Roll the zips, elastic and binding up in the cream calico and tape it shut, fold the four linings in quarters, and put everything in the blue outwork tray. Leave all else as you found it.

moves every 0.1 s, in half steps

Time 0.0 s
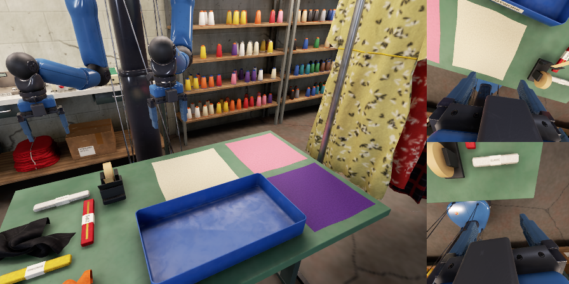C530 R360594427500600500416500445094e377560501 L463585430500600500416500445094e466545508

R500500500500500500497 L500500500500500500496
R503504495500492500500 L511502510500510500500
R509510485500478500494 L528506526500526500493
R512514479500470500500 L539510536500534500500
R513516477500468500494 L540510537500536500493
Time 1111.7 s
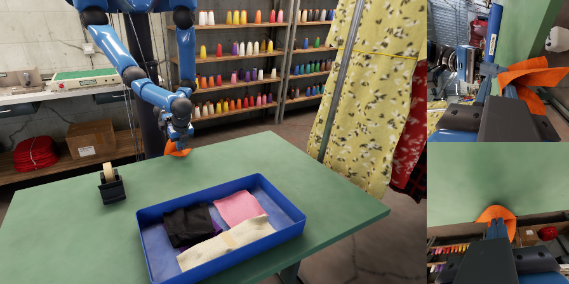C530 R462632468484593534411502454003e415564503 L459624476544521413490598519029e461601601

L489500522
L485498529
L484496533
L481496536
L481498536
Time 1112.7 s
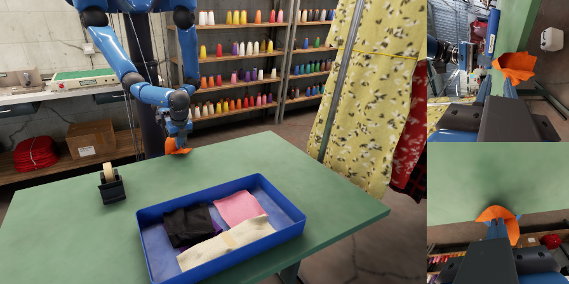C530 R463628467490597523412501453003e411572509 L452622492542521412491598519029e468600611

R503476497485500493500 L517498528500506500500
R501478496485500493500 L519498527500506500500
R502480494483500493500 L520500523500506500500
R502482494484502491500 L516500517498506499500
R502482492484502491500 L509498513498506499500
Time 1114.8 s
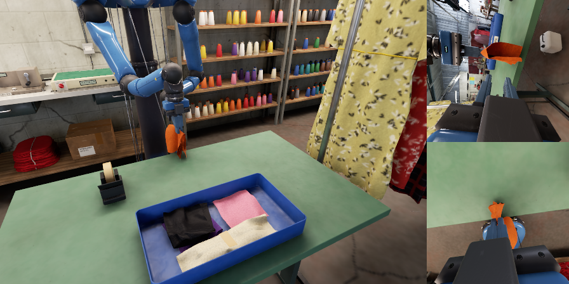C530 R464609463504599490411500455003e404577519 L458613499535521409492598519029e473591623

R500454500e501458498 L499454502e501460502
R500460500e500460500 L500462500e500460500
R500466500e498462501 L500466500e500460500
R500476500e497466503 L500476500e499464498
hold
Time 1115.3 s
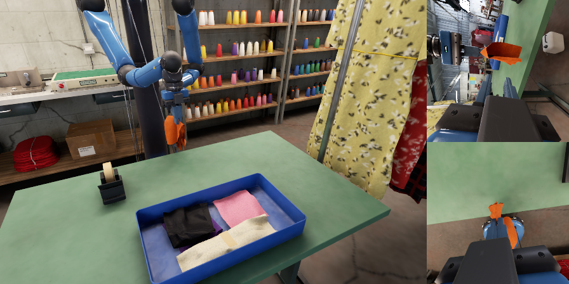C530 R465599463504599490411500455003e404566519 L458605499535521409492598520029e473580623

hold
hold
hold
hold
hold
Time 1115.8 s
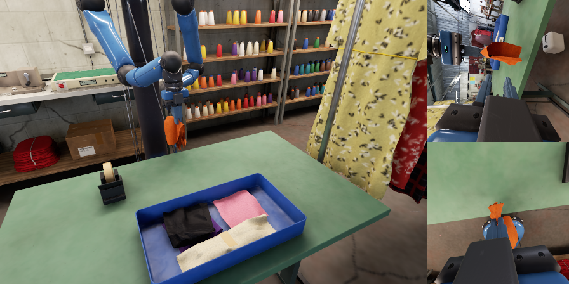C530 R465600463504599490411500455003e404565519 L458605499535521409492598520029e473579623

hold
hold
hold
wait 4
R502500494500504500500 L497498495494498513503
R503500490500508500500 L497496489488496526506
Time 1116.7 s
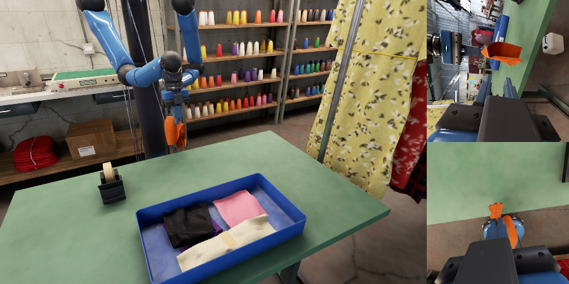C530 R465600463504599490410500456003e404565518 L457605499535521409488598518029e472580623

R505498489500508500500 L500494487485496529500
R506498487500508500500 L500496487484494531508
R505498489498508499500 L499496489484494531500
R505500491498508499500 L497496489484496531511
R505500491500508500500 L497494489485496529500
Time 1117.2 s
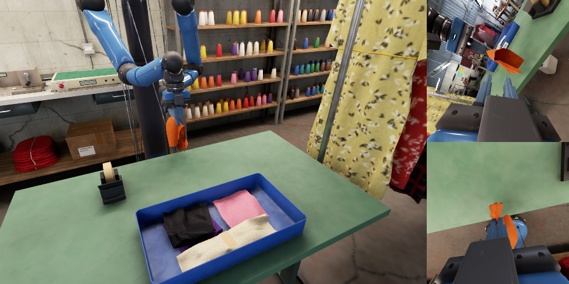C530 R466600460504599489407499463003e406563517 L457604495534517407460592502029e471580621

R503498490500508500500 L499494489487494529513
R503498490498508499500 L500496487486494531500
R504500493498508499500 L498496487484494531503
R504500495501508498500 L497496489485496529500
R501500496500508500500 L497496489485496529500
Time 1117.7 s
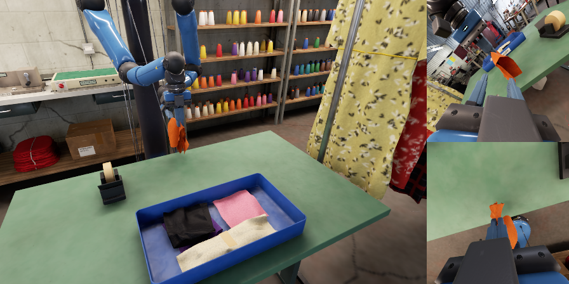C530 R467600457503599489405500470003e407562515 L457602492534514407436576488045e469581618

R501500496500508500500 L499494489486494531500
R503498497500508500500 L499494489486494531505
R501498498500508500500 L499496489485494529500
R501498498498508499500 L499496489485496529503
L499496489484496531500
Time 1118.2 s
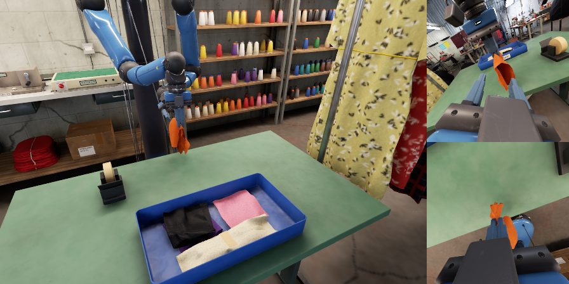C530 R467600457502599488403500477003e408561515 L456601488535511407418551475053e468582615

L499496489484494531500
L500496487487494529500
L498494487487496529505
L497494489484496531500
L499496489484494531500
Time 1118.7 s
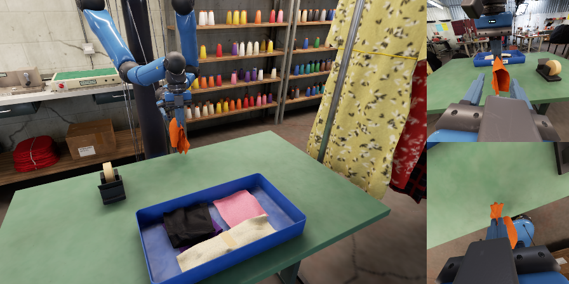C530 R468600457502599488402500478003e408561515 L456600485537508407409521466058e466582612

L499496489487494529500
L499496489487496528500
L500498494491498516500
L500500500496498505503
hold
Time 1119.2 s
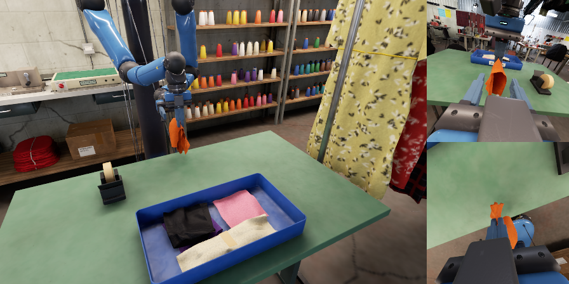C530 R467600456502599488402500478003e408561515 L456600483539507408408500461058e465583609

L500498500
hold
hold
hold
L506498481
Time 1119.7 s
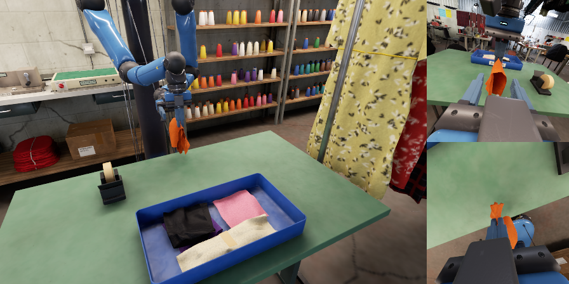C530 R468600457502599488402500478003e408561515 L456599483539507408408500461061e465583609

L512496462
L513496456
L515498458
L514496462
L512496468500500500497
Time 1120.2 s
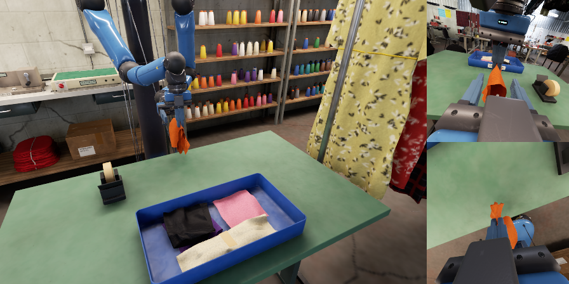C530 R467600456502599488402500478003e408561515 L460598471539507408408500461061e461583601

L508496473
L507498477
L505498485
L503498490
hold
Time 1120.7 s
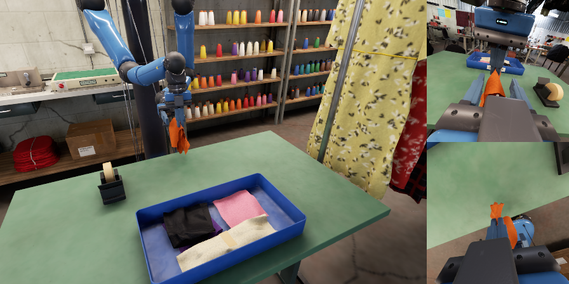C530 R468600456502599488402500478003e408561515 L462598466539507408408500461058e460583597

hold
L499498502500500500495
hold
hold
hold
L500500500500500500495
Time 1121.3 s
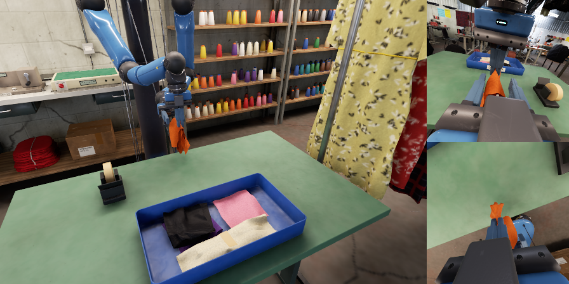C530 R468600457502599488402500478003e408561515 L461598466539507408408500461053e460583597

hold
L500498500500500500495
hold
hold
L500500500500500500495
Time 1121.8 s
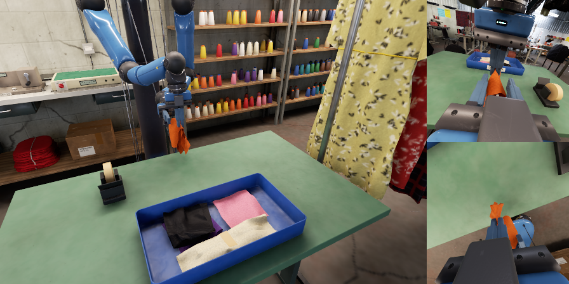C530 R468600457502599488402500478003e408561515 L462598466539507408408500461043e460583597

hold
L502500501500500500495
hold
hold
hold
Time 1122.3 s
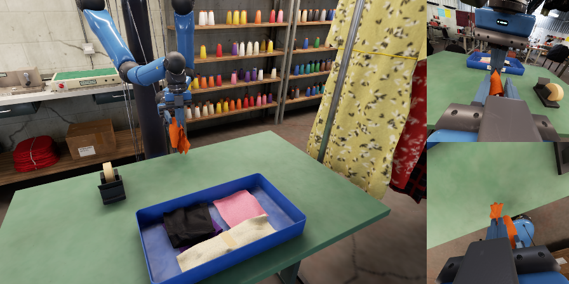C530 R468600457502599488402500478003e408561515 L462598466539507408408500461033e460583597

L499498502500500500495
hold
L500500500500500500496
hold
hold
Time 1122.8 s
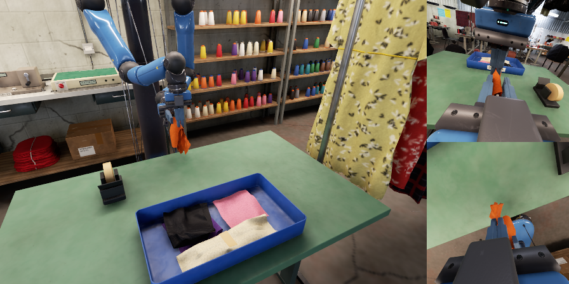C530 R468600457502599488402500478003e408561515 L462598466539507408408500461024e460583597

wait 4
L500498500500500500495
hold
hold
L499500502500500500495
hold
L500500500500500500495
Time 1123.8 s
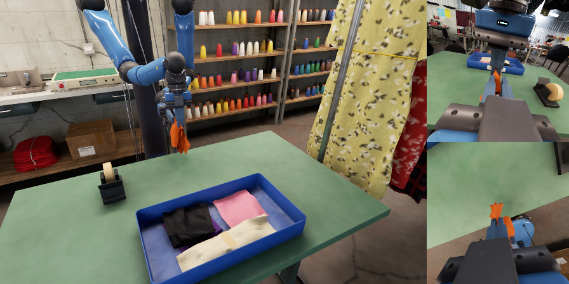C530 R468600456502599488402500478003e408561515 L462598467539507408408500461015e460583597

hold
L500498500500500500497
hold
hold
hold
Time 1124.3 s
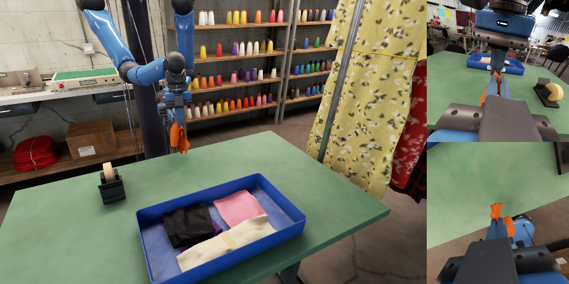C530 R468600456502599488403500478003e408561515 L462598466539507408408500461008e460583597

L500500500500500500497
L500500500500500500504
L500500500500500500504
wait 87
L499500502500500500510
L499500502500500500503
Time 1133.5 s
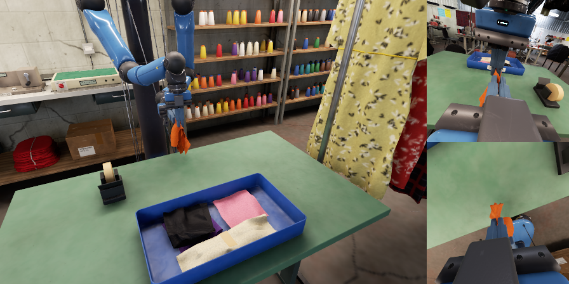C530 R467600457502599488403500478003e408561515 L462598466539507408408500461007e460583597

L500498500500500500511
L500498500
hold
hold
L500500500500500500508
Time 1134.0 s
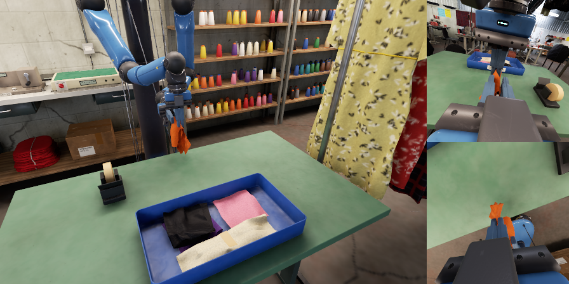C530 R468600456502599488402500478003e408561515 L462598466539507408408500461018e460583597

hold
L500500500500500500509
hold
L499498502
L495498511504500501500
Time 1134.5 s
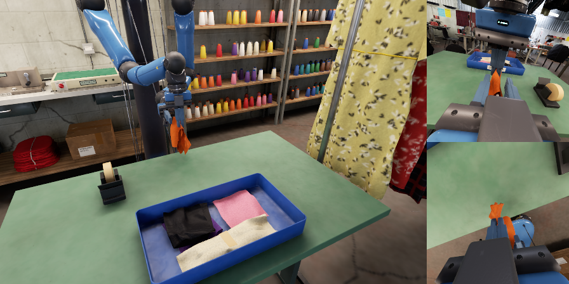C530 R468600456502599488402500478003e408561515 L462598467539507408408500461034e460583597

L491500524508500502500
L484500539508500502500
L481500551507500504500
L482498551507500504500
L488498547510502503500
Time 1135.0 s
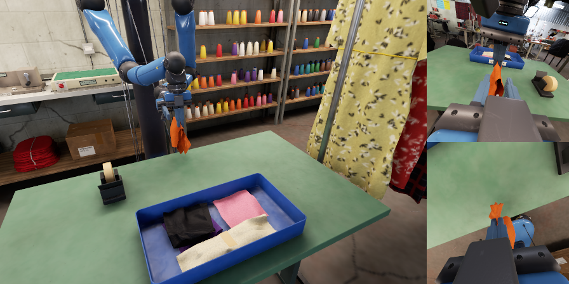C530 R467600457502599488402500478003e408561515 L458598477539515409408500461034e463583606

R500500500500498500500 L497502539517504505500
R500500500500494500500 L503504532525506508500
R500500500500492500500 L511502533526508510500
R500498500500494500500 L521500535526508510500
R500498500498494499500 L528500538529508509500
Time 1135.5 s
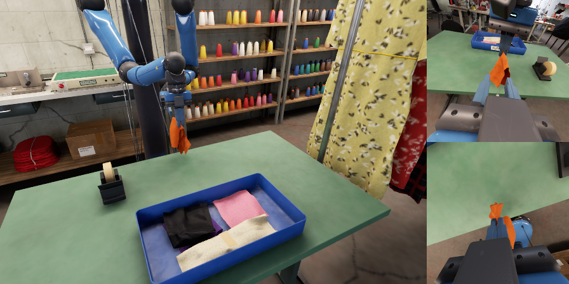C530 R468600456503599488404500473003e408561515 L460598487531537412406501467034e466582615

R500498500498492499500 L531500536529510509500
R499498502500492500500 L532502533528510511500
R499498502500494500500 L533502529526510510500
R500498500498494499500 L531500522517518505500
R500498500498492499500 L530498518508526500500
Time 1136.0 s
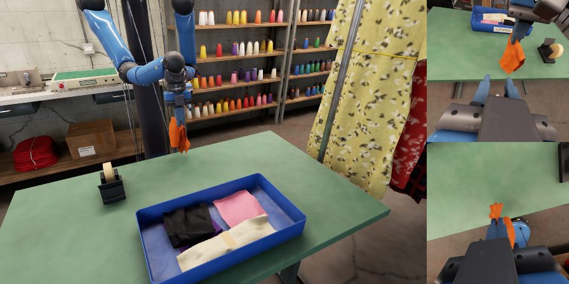C530 R468599457504599487406500467003e407562515 L469598496517558421402500478034e462581620

R500496500500492500500 L532496518502530499500
R500496500500494500500 L532494518500532500500
R500496500500494500500 L533496516500532500500
R499498502498492499500 L535496517500532500500
R498498499498492499500 L535496517498532499500
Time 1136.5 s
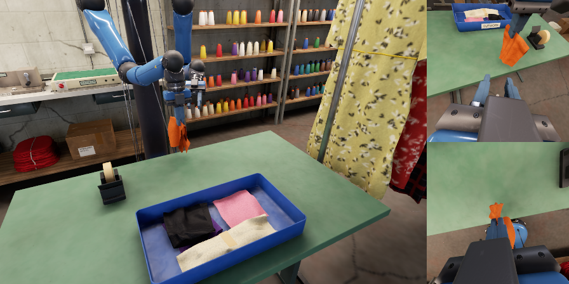C530 R468598457506599486408500460003e407562515 L478597501494559420400500508034e453581620

R500498500500492500500 L534496519498532499500
R500496500500494500500 L538496520500532500500
R500496500498494501500 L540494520500532500500
R500496500498492501500 L540496520500532500500
R501494502500492500500 L538498520500532500500
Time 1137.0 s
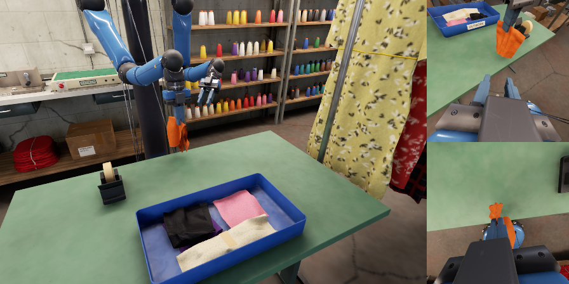C530 R467598457506599486412499453003e406563516 L489596506470558425407500537034e454583607

R499496502 L526498512500520500500
L509498505
hold
hold
hold
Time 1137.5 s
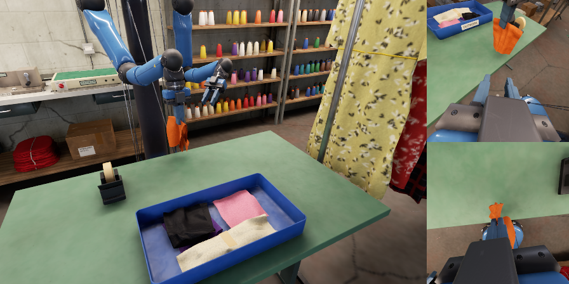C530 R467597457506599486412499452003e406563516 L492596508463558428411500545034e457583603

hold
hold
hold
hold
hold
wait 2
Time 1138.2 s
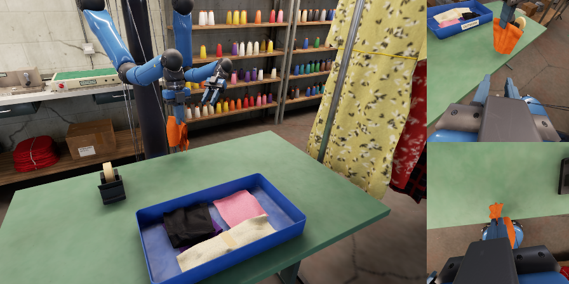C530 R467597457506599486412499452003e406563516 L492596508463558428411500545034e457583603

hold
R514496502502502494500
R525492506505502489500
R529490509506504487500
R529492509506504487500
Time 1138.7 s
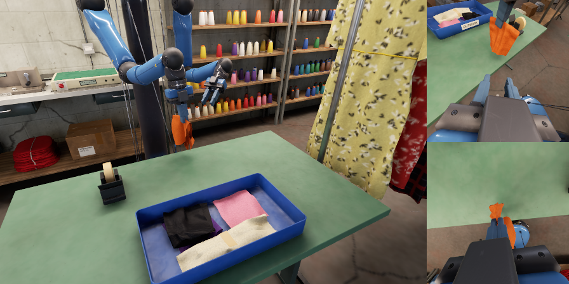C530 R473596458514598489411507454003e407562515 L492596508463558428411500545034e457583603

R531492509506504487500
R531490507506504487500
R529490507506504487500
R529490509508504488500
R529490509508504488500
